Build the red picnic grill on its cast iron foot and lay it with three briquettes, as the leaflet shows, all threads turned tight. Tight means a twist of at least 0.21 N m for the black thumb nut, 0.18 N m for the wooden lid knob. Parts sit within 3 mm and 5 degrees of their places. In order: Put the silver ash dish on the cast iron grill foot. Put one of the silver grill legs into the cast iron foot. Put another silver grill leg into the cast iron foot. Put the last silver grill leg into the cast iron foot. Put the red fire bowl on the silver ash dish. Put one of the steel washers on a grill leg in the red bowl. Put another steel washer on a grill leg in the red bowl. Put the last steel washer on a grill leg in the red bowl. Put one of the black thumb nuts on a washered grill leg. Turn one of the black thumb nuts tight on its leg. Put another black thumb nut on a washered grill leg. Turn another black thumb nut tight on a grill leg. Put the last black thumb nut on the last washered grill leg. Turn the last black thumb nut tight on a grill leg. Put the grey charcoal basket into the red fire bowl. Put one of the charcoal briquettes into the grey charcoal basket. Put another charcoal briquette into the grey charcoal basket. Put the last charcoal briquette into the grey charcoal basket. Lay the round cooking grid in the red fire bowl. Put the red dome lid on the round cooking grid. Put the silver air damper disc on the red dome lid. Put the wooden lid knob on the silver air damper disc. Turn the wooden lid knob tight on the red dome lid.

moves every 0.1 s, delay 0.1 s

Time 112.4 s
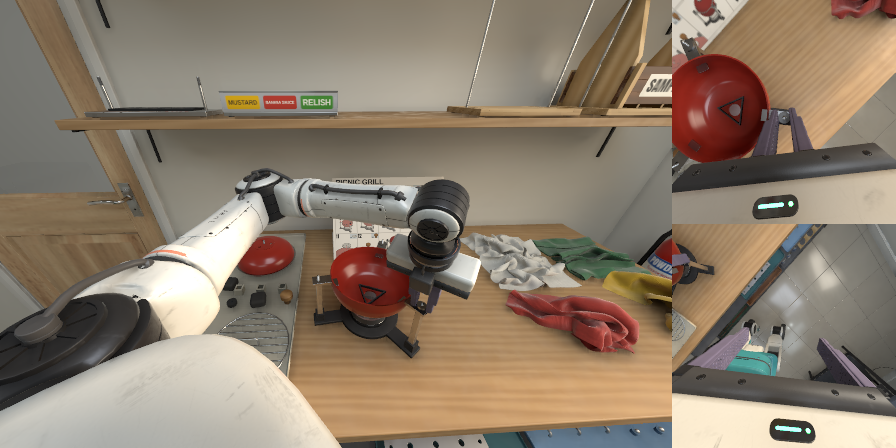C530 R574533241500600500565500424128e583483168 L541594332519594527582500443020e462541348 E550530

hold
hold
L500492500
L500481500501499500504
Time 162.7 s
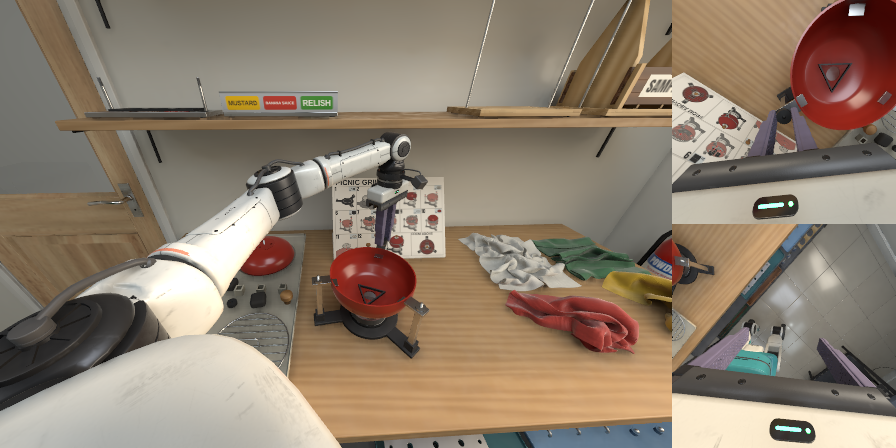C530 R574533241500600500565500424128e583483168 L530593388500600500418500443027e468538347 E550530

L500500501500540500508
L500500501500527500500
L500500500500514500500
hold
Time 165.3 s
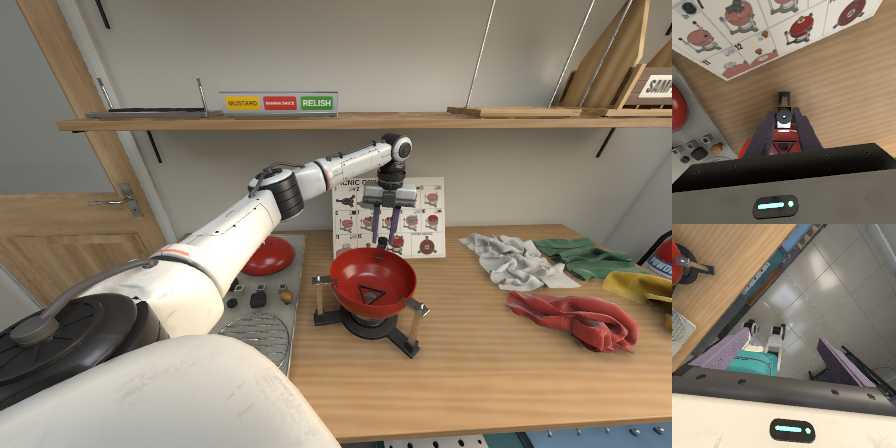C530 R574533241500600500565500424128e583483168 L530593388499600500600501503035e469539346 E550530

L500499500500446499500
L500500500500447500500
L500500500500447500500
L500500500500446500500
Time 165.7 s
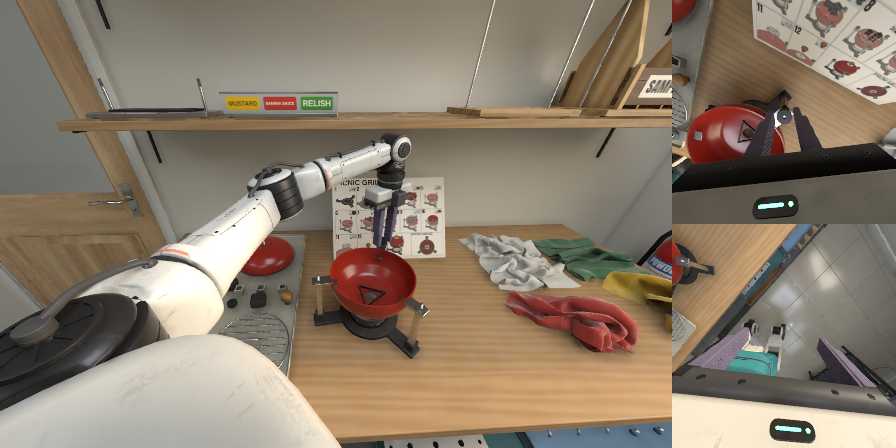C530 R574533241500600500565500424128e584483168 L530593388500600500565501576035e469540347 E550530

L500500500500446500500e499499500
L500501500500449500484
L500500500500460500500
L500500500500473500500
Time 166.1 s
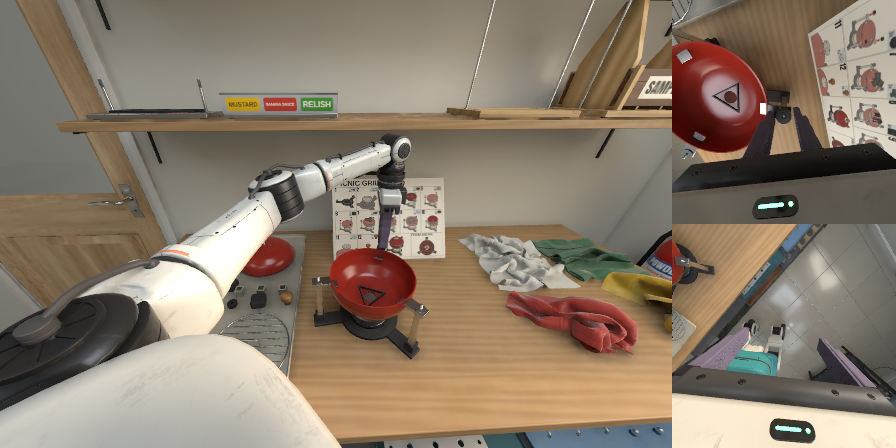C530 R574534241500600500565500424128e584484168 L530594388500600500493500600035e469541347 E550530

L500500500500486500500
hold
hold
hold
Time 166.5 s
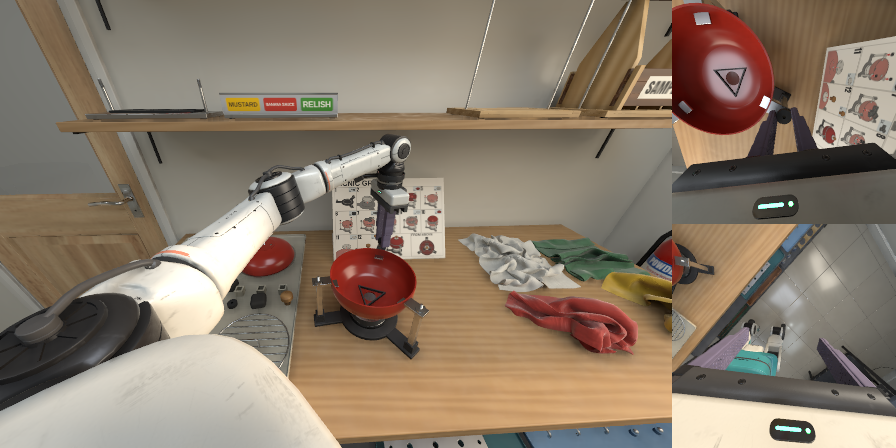C530 R574534241500600500565500424128e584484168 L530594388500600500475500597027e469541347 E550530

hold
L500500500500508500500
L500500500500518500500
L500500500500533500500
Re500501500 L500500500500547500500e499496500
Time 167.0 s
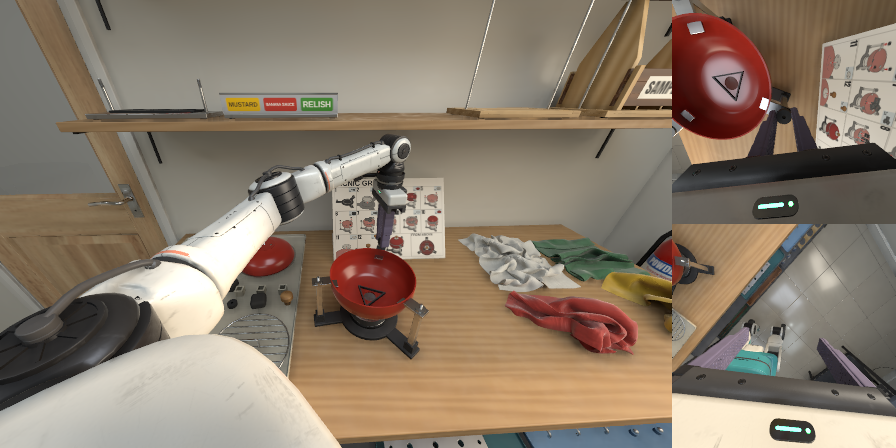C530 R574534241500600500565500424128e584484168 L530594388500600500495500600027e469541347 E550530

L500500500500553500500
L500500500500554500500
L500500500500554500500
L500500500500554500500
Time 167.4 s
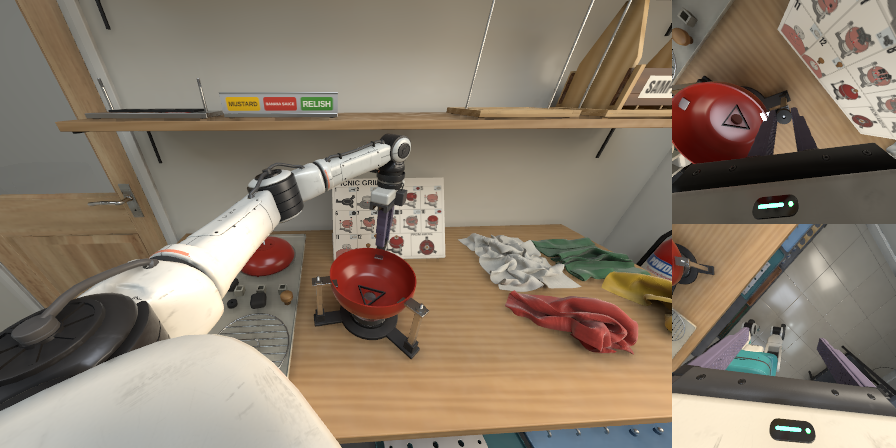C530 R574534241500600500565500424128e584484168 L530594388500600500568500573027e469540347 E550530

L500500500500554500500
Re500501500 L500500500500554500500e499496500
L500500500500554500500
L500500500500554500500
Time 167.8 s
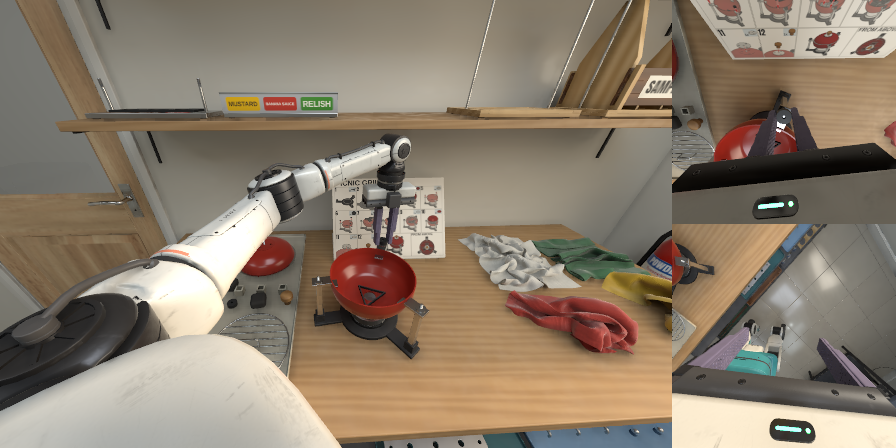C530 R574533241500600500565500424128e584484168 L530594388500600500600500498027e468539347 E550530

L500500500500554500500
L500500500501554500500
L500500500501554500500e498498500
L499500500500552500500
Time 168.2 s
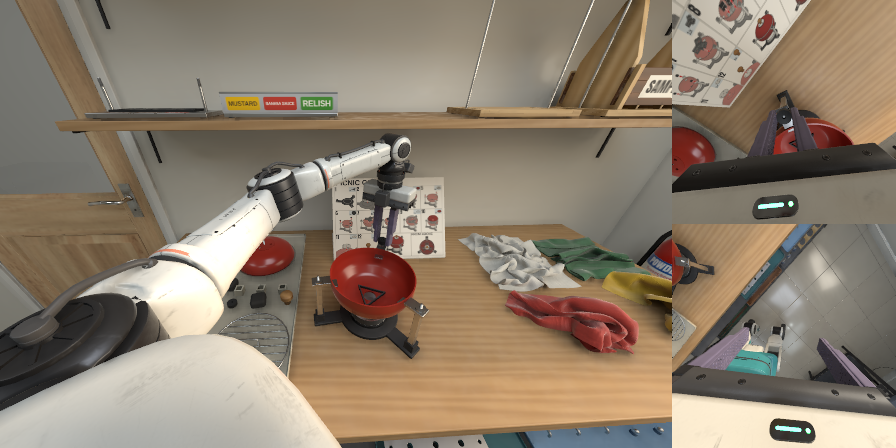C530 R574533241500600500565500424128e584483168 L530593388500600500558500418027e468538347 E550530

L499500500500542501500
L500500500500532501500
L500499500500528500500
L500499500501527500500
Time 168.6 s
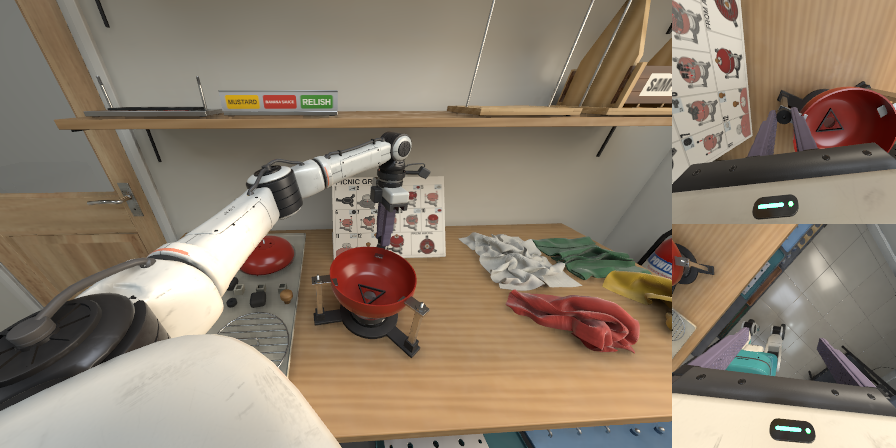C530 R574532241500600500565500424128e583483168 L530593388500600500512500401027e468538347 E550530

L500499500501527500500e497498500
L500499501500527500500
L500499501500526500500
L499499500500526500500
